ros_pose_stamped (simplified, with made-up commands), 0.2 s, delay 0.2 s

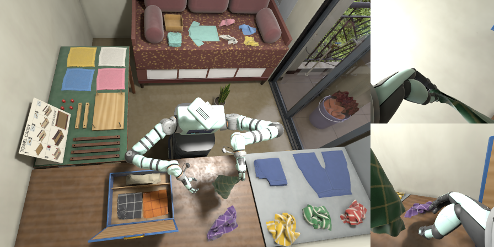R 495 -74 262, -2 77 -64, 100 3 0, 43, tips 13 12 104, 18 67 105, 4 67 105. L 524 126 511, 62 12 -78, -79 7 -61, 0, tips 10 -34 105, 18 -41 105, 4 -42 105. Base. Camera 718 -289 1580, -44 13 -89, 10 99 9
right_pose: {position: {x: 0.4951, y: -0.0739, z: 0.2620}, orientation: {x: -0.631, y: -0.650, z: -0.294, w: 0.304}}
right_gripper: {position: 0.0428}
right_thumb: {thumb_x: 0.0127, thumb_y: 0.0117, thumb_z: 0.1045}
right_index: {index_x: 0.0178, index_y: 0.0668, index_z: 0.1054}
right_middle: {middle_x: 0.0036, middle_y: 0.0673, middle_z: 0.1055}
left_pose: {position: {x: 0.5238, y: 0.1258, z: 0.5110}, orientation: {x: -0.658, y: 0.675, z: -0.184, w: 0.279}}
left_gripper: {position: 0.0000}
left_thumb: {thumb_x: 0.0096, thumb_y: -0.0336, thumb_z: 0.1050}
left_index: {index_x: 0.0183, index_y: -0.0408, index_z: 0.1050}
left_middle: {middle_x: 0.0040, middle_y: -0.0424, middle_z: 0.1055}
base: {forward: 0.0000, left: 0.0000, turn_left: 0.000}

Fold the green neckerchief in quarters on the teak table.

right_pose: {position: {x: 0.4983, y: -0.0730, z: 0.2694}, orientation: {x: -0.652, y: -0.629, z: -0.305, w: 0.293}}
right_thumb: {thumb_x: 0.0127, thumb_y: 0.0118, thumb_z: 0.1045}
right_index: {index_x: 0.0176, index_y: 0.0667, index_z: 0.1050}
right_middle: {middle_x: 0.0038, middle_y: 0.0674, middle_z: 0.1050}
left_pose: {position: {x: 0.5286, y: 0.1228, z: 0.5135}, orientation: {x: -0.711, y: 0.619, z: -0.160, w: 0.292}}
left_gripper: {position: 0.0002}
left_thumb: {thumb_x: 0.0143, thumb_y: -0.0540, thumb_z: 0.0969}
left_index: {index_x: 0.0158, index_y: -0.0288, index_z: 0.0991}
left_middle: {middle_x: 0.0043, middle_y: -0.0361, middle_z: 0.1018}
base: {forward: 0.0001, left: 0.0000, turn_left: 0.000}
